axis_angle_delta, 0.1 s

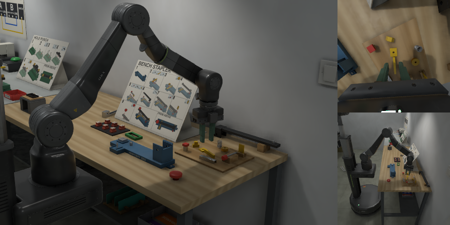R 597 -202 68, 0 0 -100, 95 -32 0, 28. Base. Camera -596 -1212 668, 67 68 -30, 72 -70 2

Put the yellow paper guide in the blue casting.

position: 0.0 0.0 -0.4
